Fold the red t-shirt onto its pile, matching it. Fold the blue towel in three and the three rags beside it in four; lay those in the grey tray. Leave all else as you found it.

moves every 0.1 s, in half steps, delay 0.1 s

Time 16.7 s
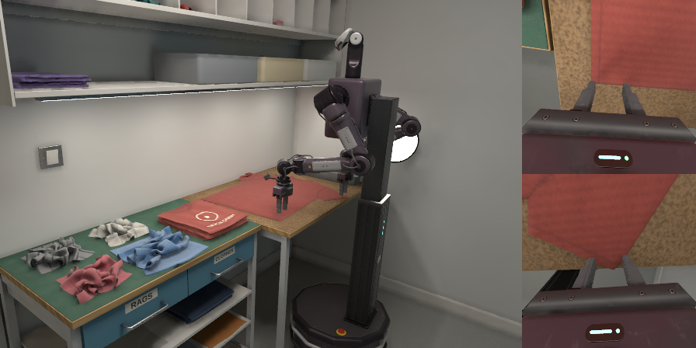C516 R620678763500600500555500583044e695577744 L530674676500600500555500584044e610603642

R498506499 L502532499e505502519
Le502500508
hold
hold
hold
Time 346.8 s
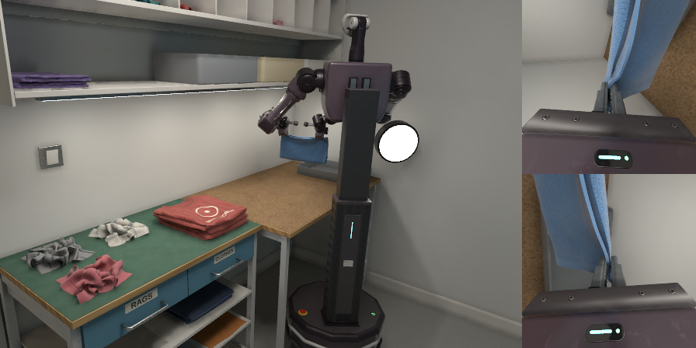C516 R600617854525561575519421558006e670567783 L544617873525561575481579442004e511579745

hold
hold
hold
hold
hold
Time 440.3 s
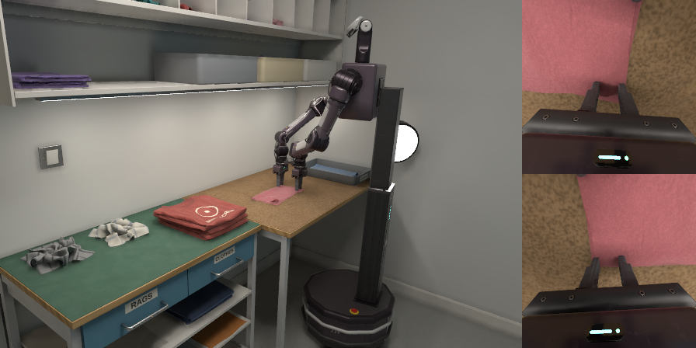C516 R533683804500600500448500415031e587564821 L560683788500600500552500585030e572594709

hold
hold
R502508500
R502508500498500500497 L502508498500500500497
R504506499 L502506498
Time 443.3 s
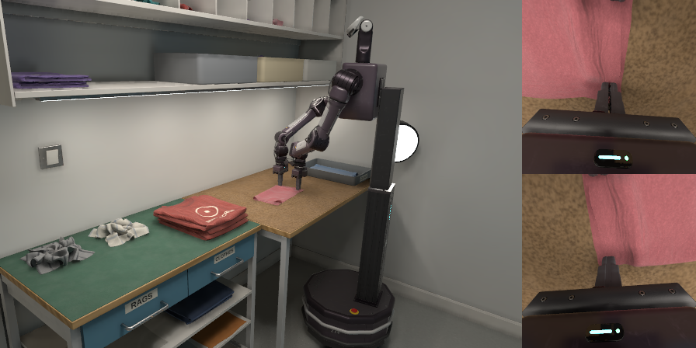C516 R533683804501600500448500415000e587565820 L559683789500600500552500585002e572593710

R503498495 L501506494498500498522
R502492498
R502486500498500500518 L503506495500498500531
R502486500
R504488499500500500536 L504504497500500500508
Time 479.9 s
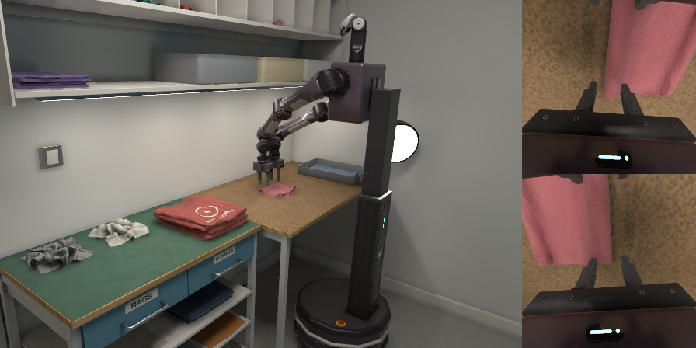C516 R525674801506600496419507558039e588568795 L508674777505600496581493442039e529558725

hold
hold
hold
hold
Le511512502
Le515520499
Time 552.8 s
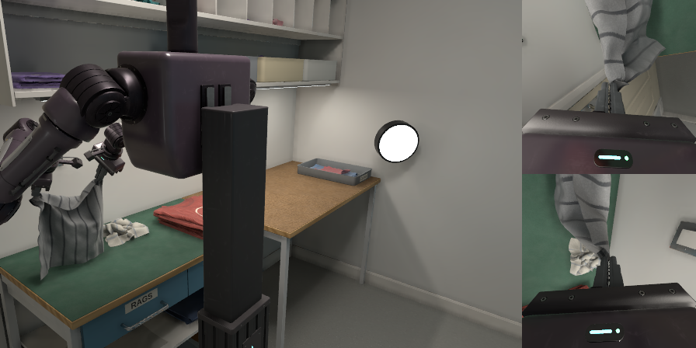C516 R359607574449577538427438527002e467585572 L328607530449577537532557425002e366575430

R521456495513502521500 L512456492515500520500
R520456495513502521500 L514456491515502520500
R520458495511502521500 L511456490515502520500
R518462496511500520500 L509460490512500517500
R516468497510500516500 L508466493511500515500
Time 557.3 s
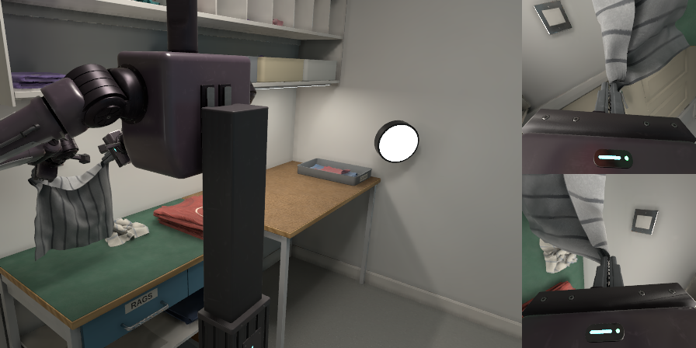C516 R366591573432553550448416517002e474555600 L331591526432553550514577437002e359556409

B489491499
B481484498
L513494502501500502500 B473478498
B465472497
B459467496
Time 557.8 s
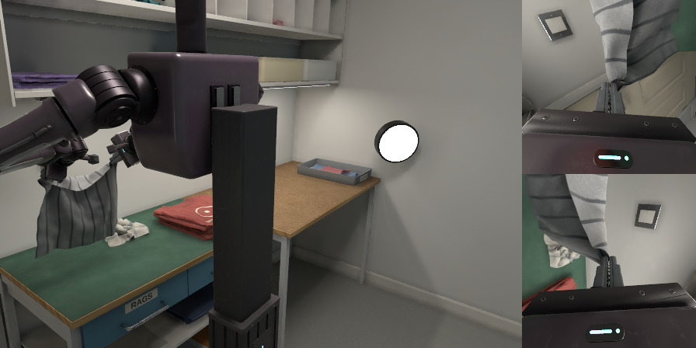C516 R375591574432553550448417518002e485555601 L340591527432554551514577438002e369556410

B454464496
B451461496
B450460495
B449459495
B450460496
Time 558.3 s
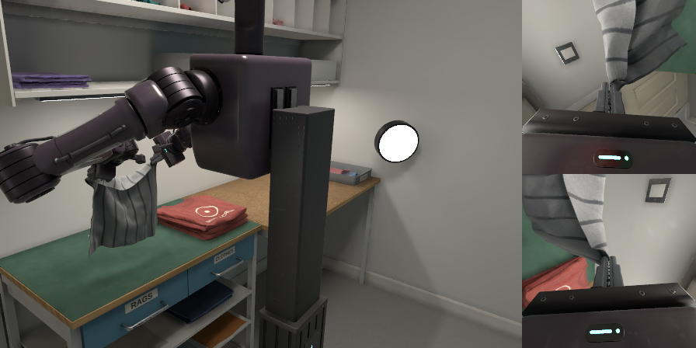C516 R411591578433553551448416518002e519555603 L375591532433553552513577437002e400556414

R503498501 B452462496
B456465496
B461468496
B467473497
B473478498
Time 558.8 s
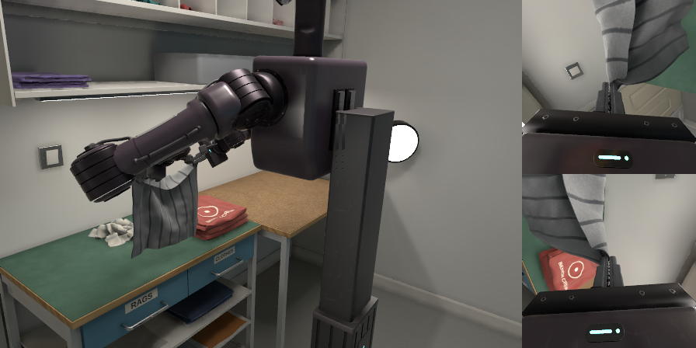C516 R446591581433553552449416519002e554556605 L409591536434553553512577437002e432556418

B481485498
B489491499
hold
B500496500
B502491500
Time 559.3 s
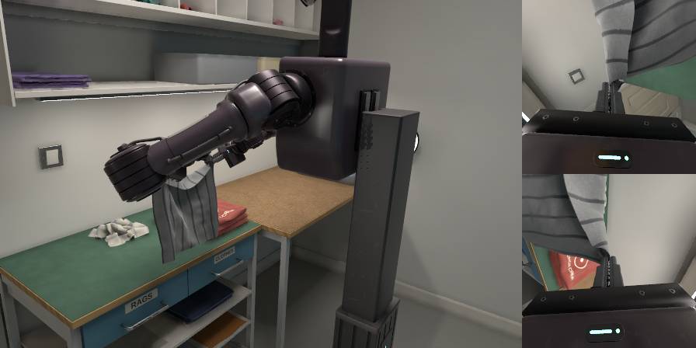C516 R458591583434553553449416520002e566556605 L421591538434553553511577437002e443556419

B502484500
B501478500
B501473500
B502468500
B502463500
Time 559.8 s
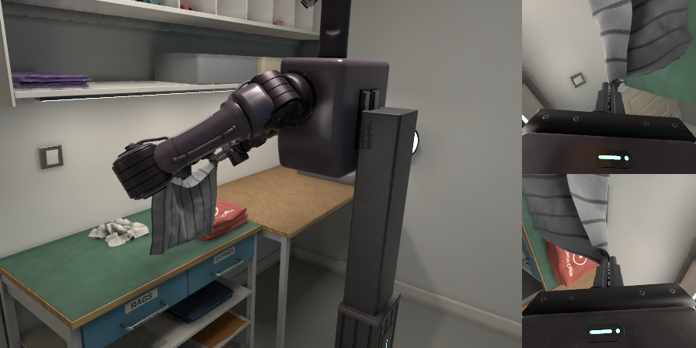C516 R462591590434553553449417520002e572555613 L425591545434553553512577437002e448556427

B503459500
B504455501
B504451501
B503447500
B504444500
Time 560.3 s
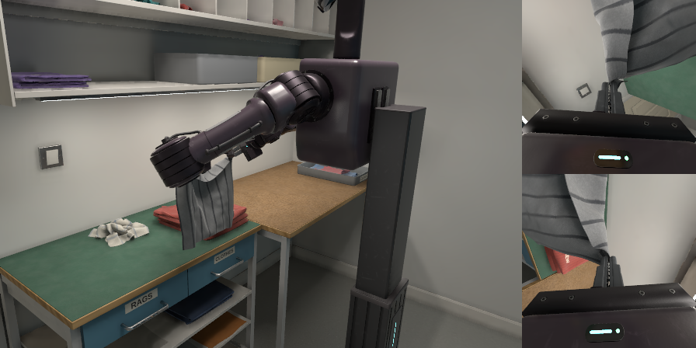C516 R474591610434553553448417519002e584556633 L437591564434553553512577437002e461556447

B504441500
B504438500
B504437500
B505436500
B505435500
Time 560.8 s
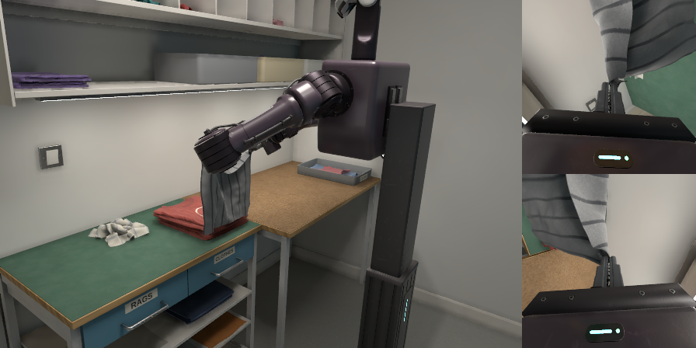C516 R492591638434553553449416519002e602556661 L456591593434553553512577437002e479556475

B505434501
B505435501
B505436500
B504436500
B504438500
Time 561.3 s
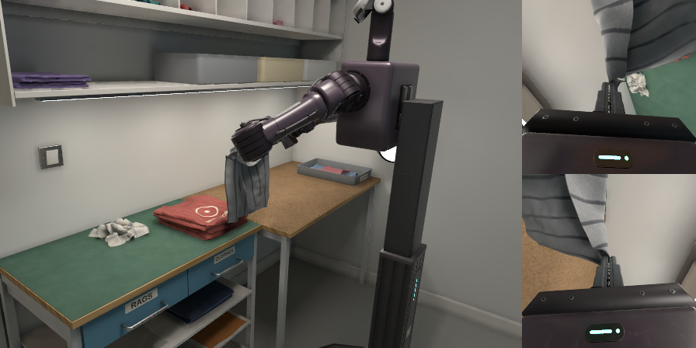C516 R512591669434553553449416519002e621556692 L475591624434553553512577437002e498556505

B504440500
B504443500
B504446500
B504450500
B504454501
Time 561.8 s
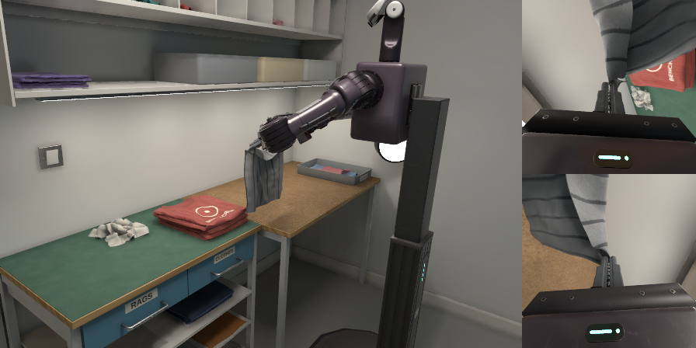C516 R530591696434553553449416519002e638556719 L493591651434553553512577437002e516556533

B503458501
B502462500
B502466500
B502472500
B502477500
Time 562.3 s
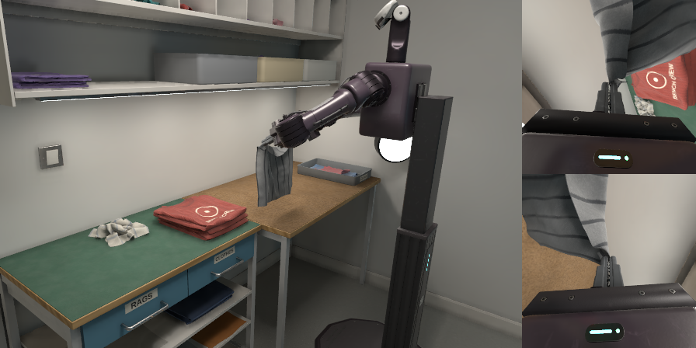C516 R542591716433553552449416519002e651556739 L505591670434553553512577437002e528556552

B501483500
B501488500
B501494500
B502496500
B507491500
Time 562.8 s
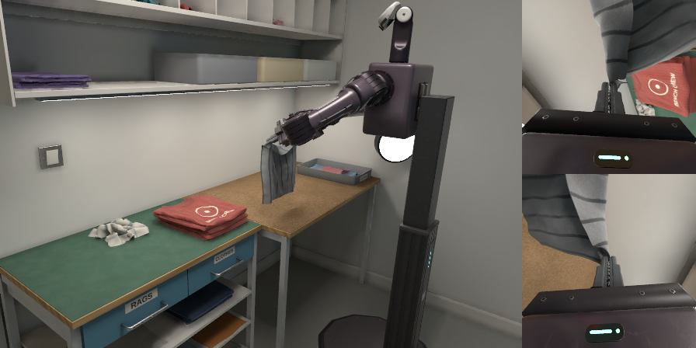C516 R546591723433553552449416519002e655556746 L510591678434553553512577437002e533556559

B514481500
L503500507 B521471500
B527462500
B533456500
B536451500
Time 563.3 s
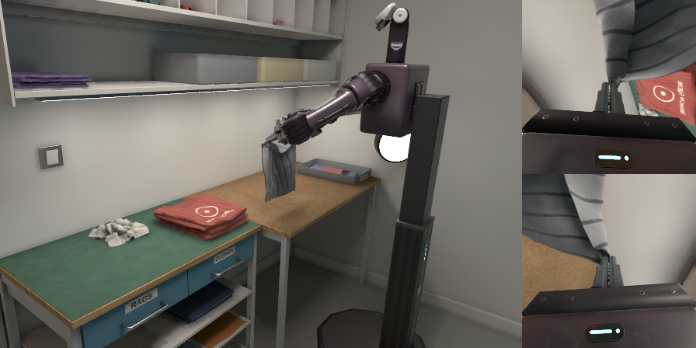C516 R546591737434553553448417519002e656555761 L509591691434553553512577437002e533556575

B537449500
B537450501
B536452501
B533456500
B529461500
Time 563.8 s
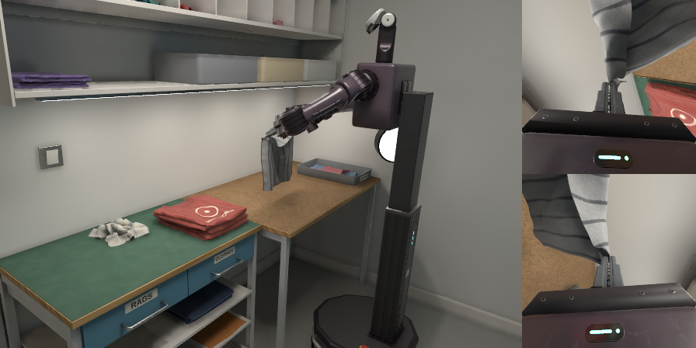C516 R546591772433553552448417519002e655556795 L509591726434553553512577437002e533556608

B523469500
B516477500
B509487500
hold
hold
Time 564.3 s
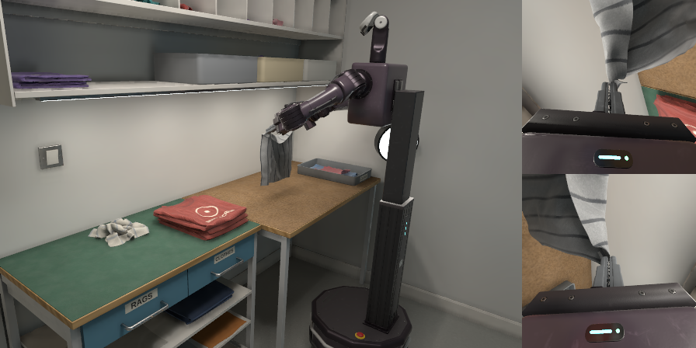C516 R546591792433553552449417520002e655556814 L510591747434553552512577437002e533555627

hold
hold
hold
hold
hold
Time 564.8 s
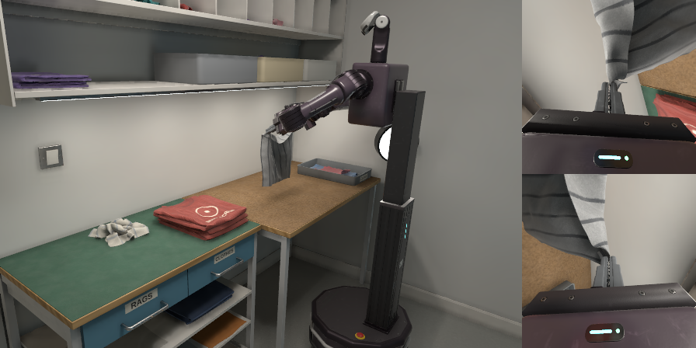C516 R546591790434553553448416519002e655556814 L509591744434553553512577437002e533556627

hold
hold
hold
hold
hold
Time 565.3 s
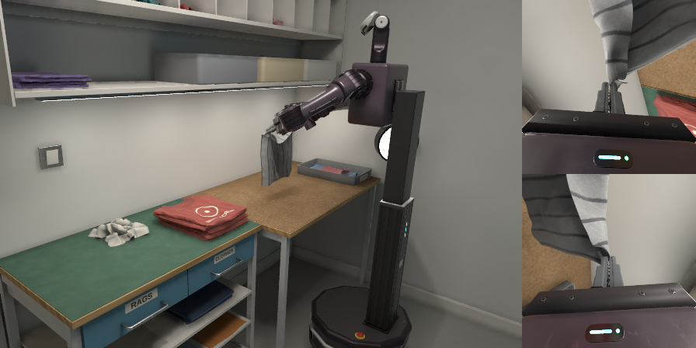C516 R546591790433553552448416519002e655556814 L510591745434553553512577437002e533556627

hold
E490506
E469520
E447535
E440540
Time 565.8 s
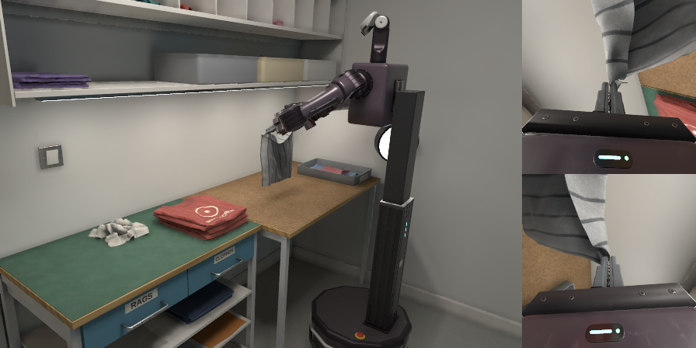C516 R546591791433553552448417519002e655556814 L509591745434553553512577437002e533556627

E455530
hold
hold
hold
hold
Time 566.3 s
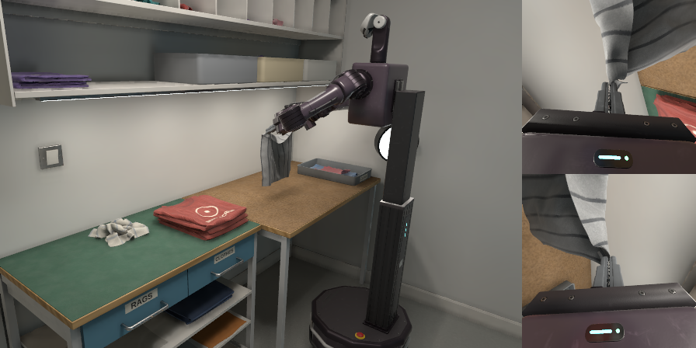C516 R546591791433553552448416519002e655556814 L509591745434553553512577437002e533556627

hold
hold
hold
hold
hold
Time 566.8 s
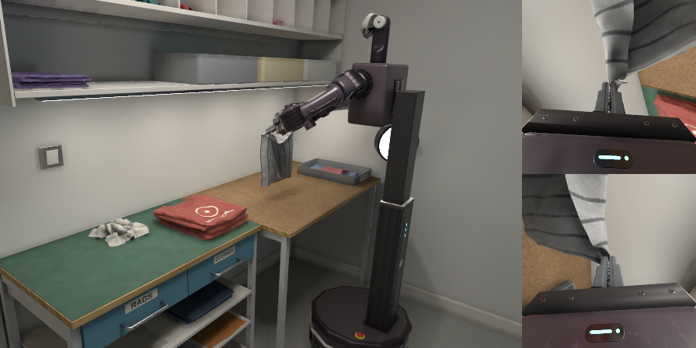C516 R546591791433553552448416519002e655556814 L509591745434553553512577437002e533556627

hold
hold
hold
hold
hold
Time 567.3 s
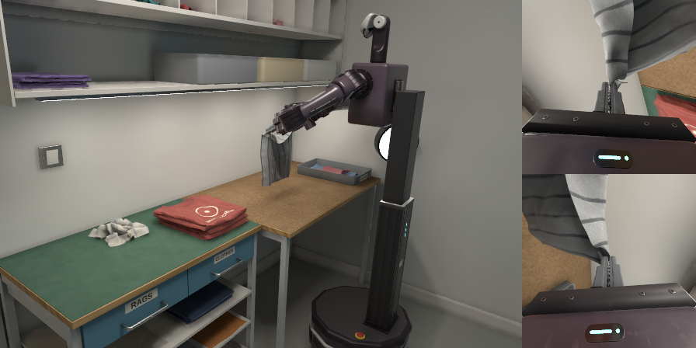C516 R546591791433553552448416519002e655556814 L509591745434553553512577437002e533556627

hold
hold
hold
hold
hold
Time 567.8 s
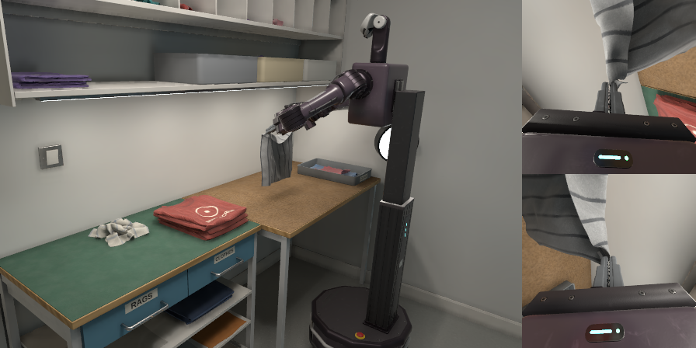C516 R546591791433553552448416519002e655556814 L509591745434553553512577437002e533556627

hold
hold
hold
hold
hold
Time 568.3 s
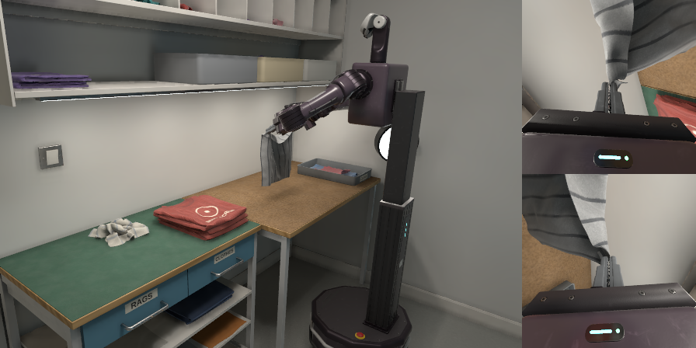C516 R546591791433553552448416519002e655556814 L509591745434553553512577437002e533556627

hold
hold
hold
hold
hold
Le510520500
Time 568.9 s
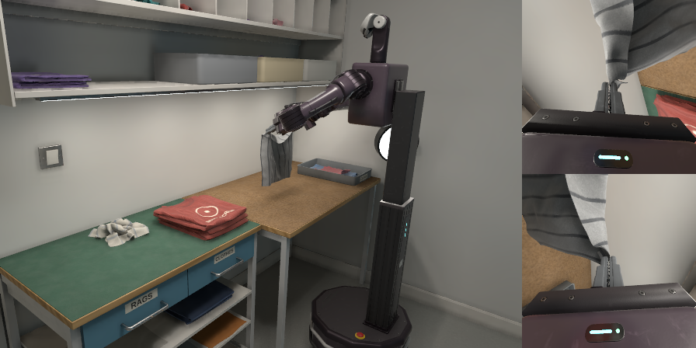C516 R546591791433553552448416519002e655556814 L509591745434553553512577437002e533556627

Le523538498
Le530544498
Le532544499
Le532544504
L503498500e534544505
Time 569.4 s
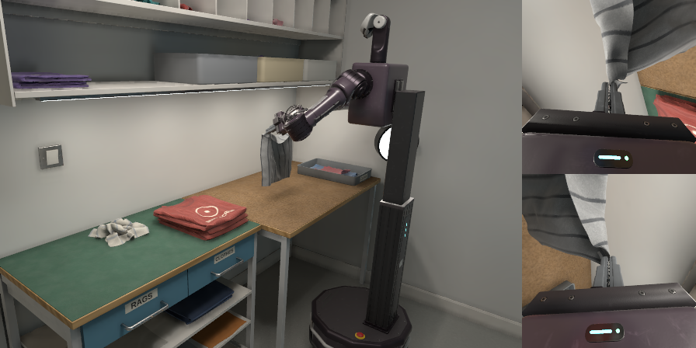C516 R546591790433553552448416519002e655555814 L510591745434553553512577437002e539565626

Le536544509
Le540546511
Le541546512
Le543544516
Le547542521
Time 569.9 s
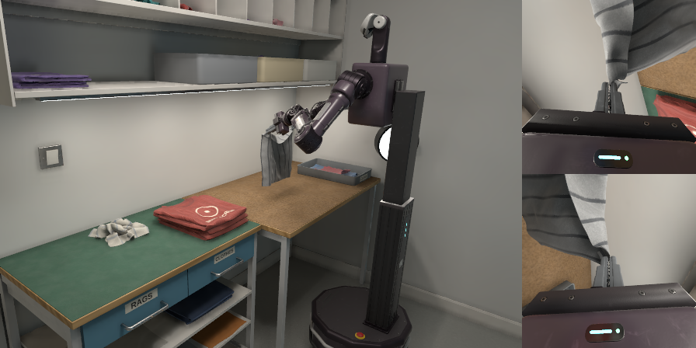C516 R546591791433553552448416519002e655556814 L510591745434553553512577437002e550577627

Le551542523
Le551542527
R504500499 L503498498e546536523
R509502496 L509502491e523514508
R514504492 L515504487e501496492
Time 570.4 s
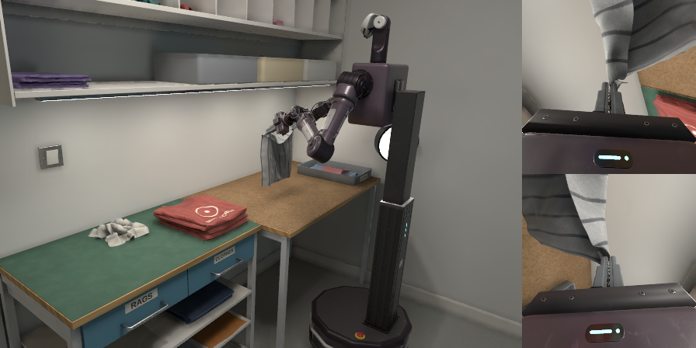C516 R546591791433553552448417519002e655556814 L510591745434553553512577437002e564588632

R521506488500498500500 L522508479500498500500e490488483
R527510483 L527508476e485484479
R532510482501496502500 L532510472501498502500e482480478
R536512481 L533512471501496502500e484482482
R536514484502498499500 L535514470
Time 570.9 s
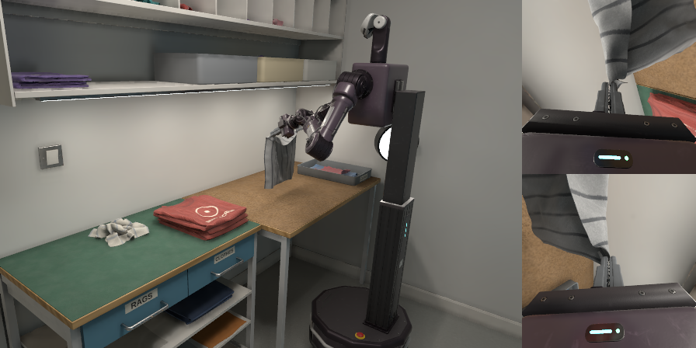C516 R553594787432552551449416518002e655548817 L516594739433553552513577438002e561584626

R536518481 L535516470498498501500
R535520480500498500500 L533518471498498501500
R535522477 L530522473
R536524479 L530524473
R535526480 L531522475
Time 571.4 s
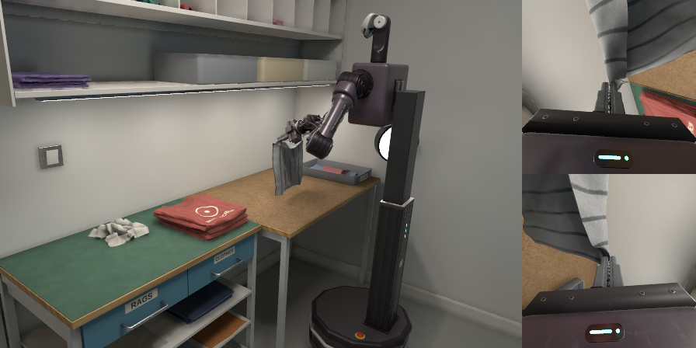C516 R562599782431552550448416517002e649534820 L525599731432553550513577438002e560581622

R530522483 L528520477
R527516486 L522516482
R519512489 L516510488
R513508493 L513506493
L508502497
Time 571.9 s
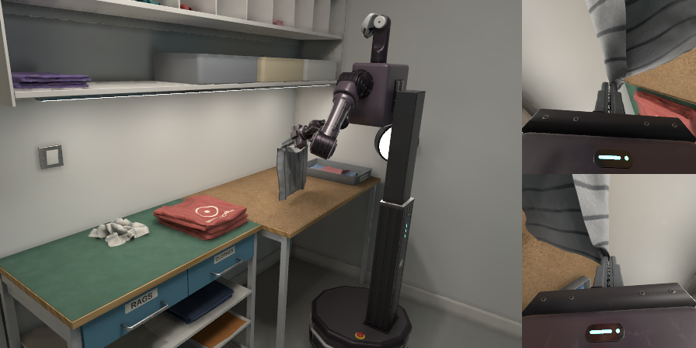C516 R568604778431553550448416517002e640527819 L530604726432553550513577438002e564580618

hold
hold
hold
hold
hold
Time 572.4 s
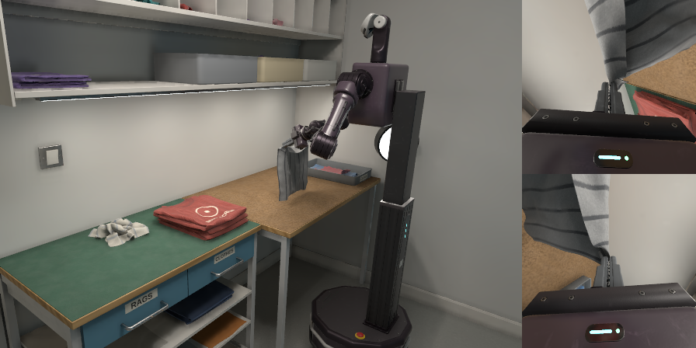C516 R569604778432553550448416517002e640527819 L531604726432553550513577438002e564580618

hold
hold
hold
hold
hold
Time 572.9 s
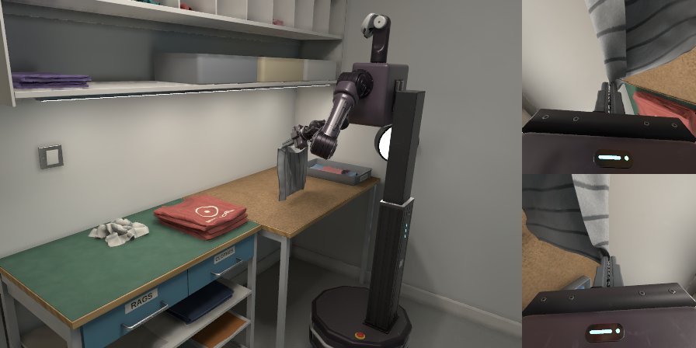C516 R569604778431553550448416517002e640527819 L531604726432553550513577438002e564580618

hold
hold
hold
hold
hold
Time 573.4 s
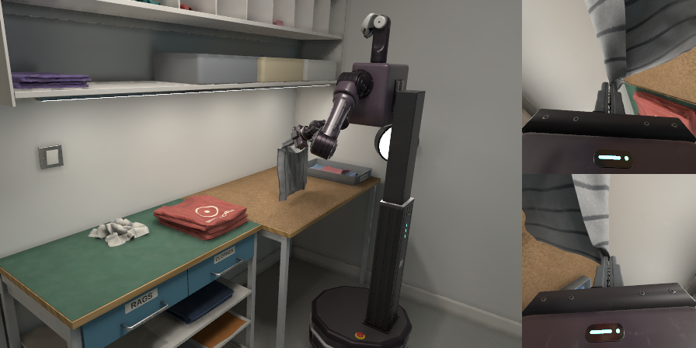C516 R569604778432553550448416517002e640527819 L531604726432553550513577438002e564580618

hold
hold
hold
hold
hold
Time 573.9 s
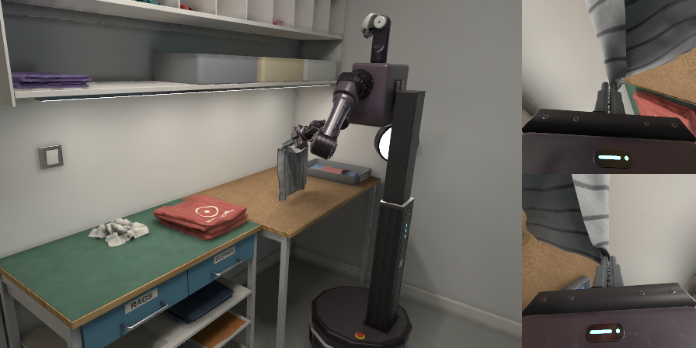C516 R569604778432553550448416517002e640527819 L531604726432553550513577438002e564580618

hold
hold
hold
hold
hold
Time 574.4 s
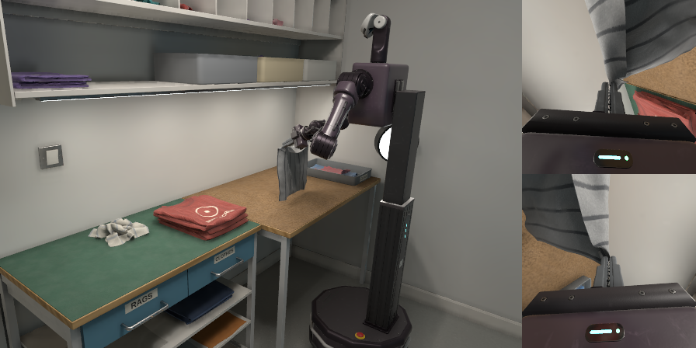C516 R569604778431553550448416517002e640527819 L531604726432553550513577438002e564580618

hold
hold
R500506503 L498504501
R495514506 L492512503
R488520511 L486520508
R484526516 L481526511
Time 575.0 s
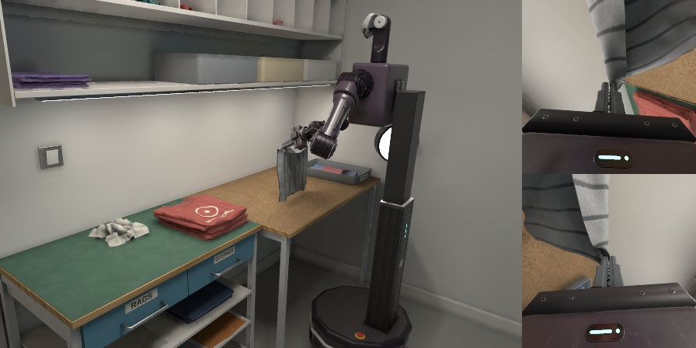C516 R568606779431553550448416517002e638526818 L530606727431553550513577438002e564580617

R480528517499500498500 L476526515
R476526522 L473526517499500498500
R473522524498500497500 L471522521498500497500
R469518525498500497500 L469516525499500496500
R467516526496500495500 L467516526498502494500
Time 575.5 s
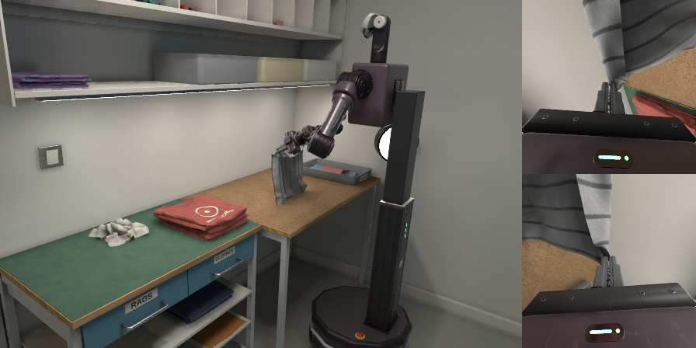C516 R561613784432554550447417517002e635526817 L522613732432554550514576437002e561580619

R466516525496500495500 L466516525496502495500
R469520525496500495500 L469518522496500495500
R469522522496500495500 L471522521496500495500
R468524521496500495500 L469524522495500494500
R471526521496500495500 L472526523495500494500
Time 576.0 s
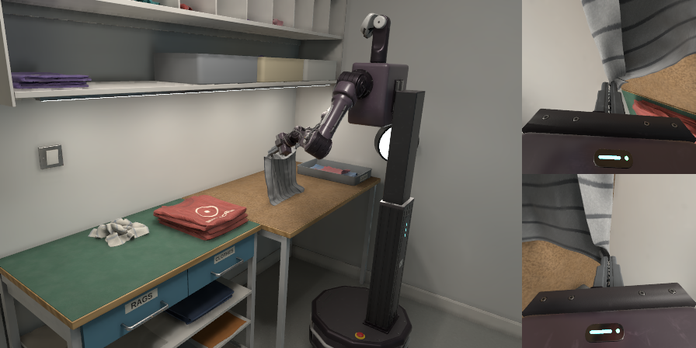C516 R552619792435559548443421521002e637533817 L512619739435559548518573435002e560582624

R471526521495500494500 L472526523495500494500
R471526521495500494500 L471526521496500495500
R472528520496500495500 L474528519496500495500
R474530519496498495500e477508489 L476530518496500495500
R477534516496498495500e476510488 L477534519496500495500
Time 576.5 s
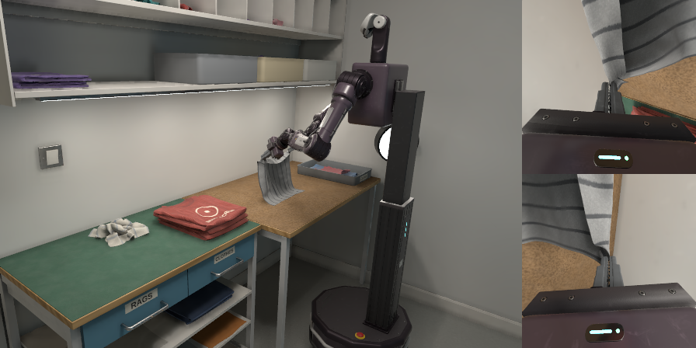C516 R543627798439565546438425524002e634538815 L504627745438564545522569431002e560586633

R477534516495500496500e478514486 L476534518496500495500
R478534518495500496500 L476534518496502495500
R476534518498500497500 L477534516496502495500
R477534516496500495500 L477534516496500495500
R477534516496500495500 L477534516496498495500
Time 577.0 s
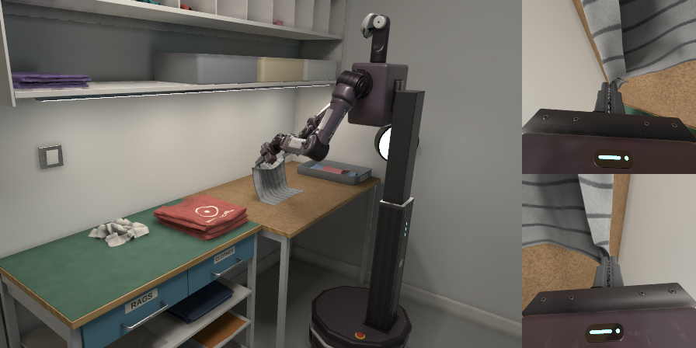C516 R536637804442569543435428526002e629541812 L496637751442569543525566429002e560589642

R477536516496500495500 L477534516496500495500
R477536516495500494500 L480536517496500495500
R479534515495500494500 L479536515495500494500
R479536515495500494500 L477536516495500494500
R480536517495500494500 L477536516495500494500
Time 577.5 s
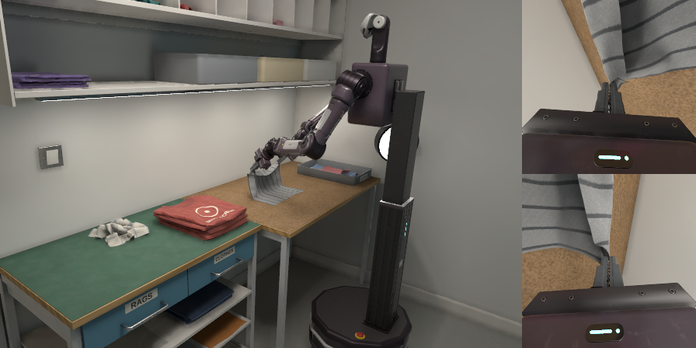C516 R529647808445574540431433529002e623547807 L490647756445574540529561426002e558589653

R480534517496500495500 L479534515495500494500
R482530513496500495500 L482530513496500495500
R485524511496500495500 L485524511498500497500
R490518507 L490516507498500497500
R495510504499500498500 L495510504
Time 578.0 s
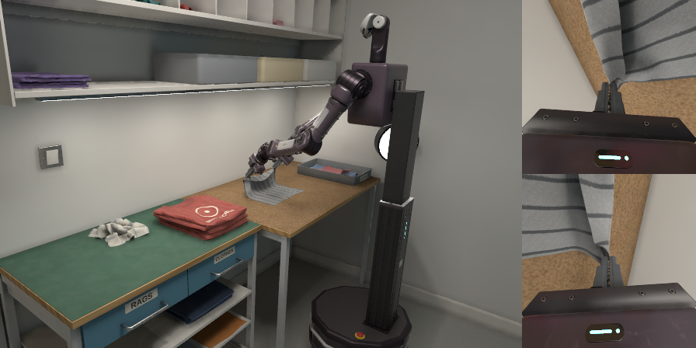C516 R523657813450578537428438531002e617553799 L484657760449578537532557424002e556587664

R500504500 L498504501
hold
hold
hold
hold
hold
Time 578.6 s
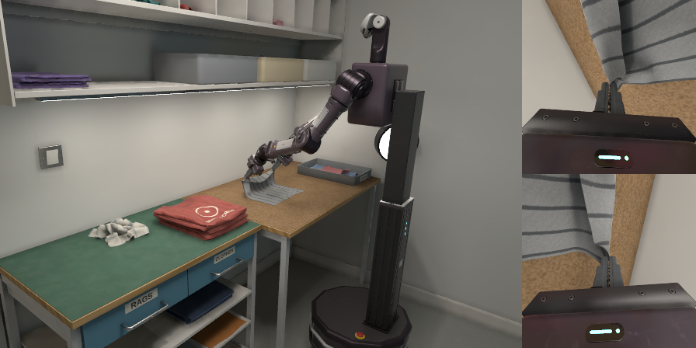C516 R522659814450579537427439532002e616555798 L483659761450578537532556424002e555587667

hold
R503496500
hold
R503498500
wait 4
R508498494499500498500e491496494 L507498493498500497500
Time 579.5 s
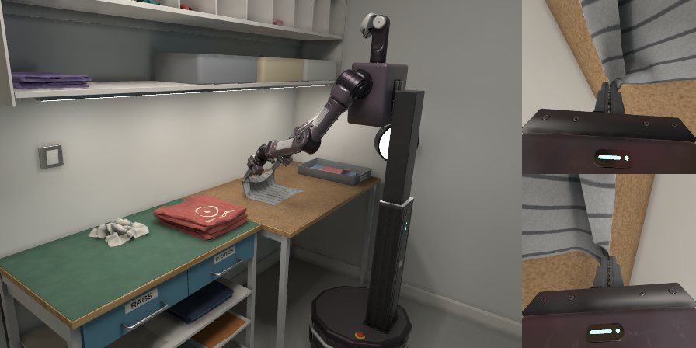C516 R522659814450579537427439532002e616555798 L483659761450578537532556424002e555587667

R516500491496500495500 L513500488496500495500
R524504485495500494500 L520504480495500494500
R530506481494500492500 L526506474494500492500
R536506479493500490500 L528506470493500490500
R538508478492500489500 L533510467492500489500
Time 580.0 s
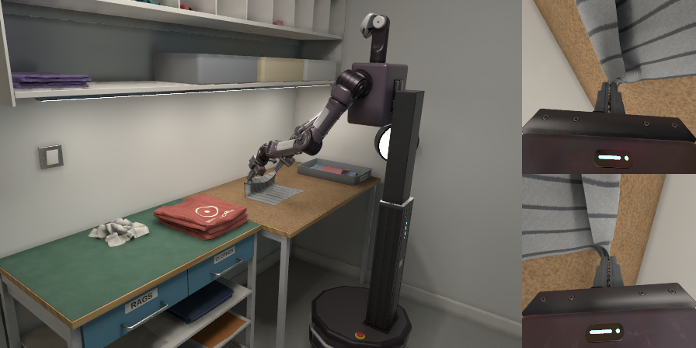C516 R527660810455583533424444534002e617553799 L487660756455583533535551422002e557588664

R540510476491500487500 L531510468492500489500
R540512476491500487500 L532512469492500489500
R538514475492500489500 L532514472492500489500
R538516475491500487500 L532516472491500487500
R538516475492500486500 L532514472491500487500
